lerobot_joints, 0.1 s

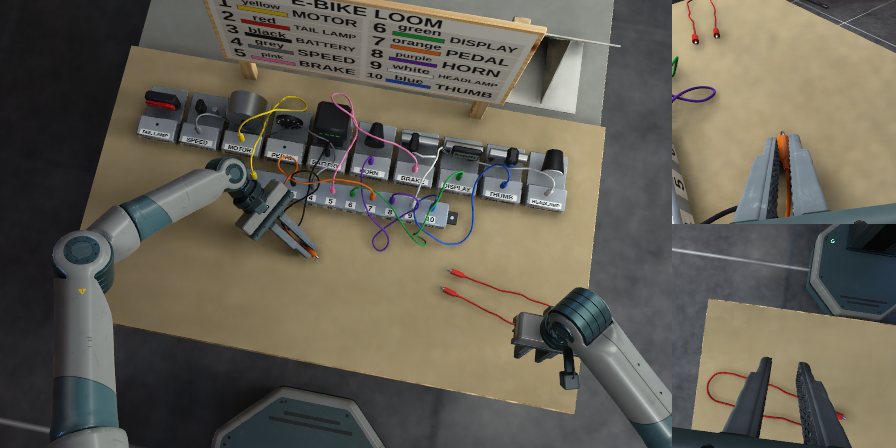R joints 70 69 -65 120 95 -105 51, 448 -399 1032, -18 1 -98, 0 100 0, 28. L joints 70 28 -101 65 140 -64 76, 597 62 837, -36 -70 -62, -89 45 0, 12. Torso joints 775. Base. Camera 340 -67 2308, 22 5 -98, 19 -98 -1
{"right_j1.pos": 69.7, "right_j2.pos": 69.0, "right_j3.pos": -65.0, "right_j4.pos": 119.8, "right_j5.pos": 94.6, "right_j6.pos": -104.9, "right_j7.pos": 50.8, "right_grip.pos": 22, "left_j1.pos": 69.8, "left_j2.pos": 28.5, "left_j3.pos": -100.8, "left_j4.pos": 65.4, "left_j5.pos": 139.5, "left_j6.pos": -64.1, "left_j7.pos": 76.3, "left_grip.pos": 9, "t1.pos": 775.2, "forward.pos": 0.0, "left.pos": 0.0, "turn_left.pos": 0.0}

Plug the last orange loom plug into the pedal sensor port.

{"right_j1.pos": 69.7, "right_j2.pos": 69.0, "right_j3.pos": -65.0, "right_j4.pos": 119.8, "right_j5.pos": 94.6, "right_j6.pos": -104.9, "right_j7.pos": 50.8, "right_grip.pos": 22, "left_j1.pos": 73.1, "left_j2.pos": 28.7, "left_j3.pos": -101.7, "left_j4.pos": 67.5, "left_j5.pos": 137.9, "left_j6.pos": -65.1, "left_j7.pos": 78.9, "left_grip.pos": 0, "t1.pos": 775.3, "forward.pos": 0.1, "left.pos": 0.0, "turn_left.pos": 0.0}
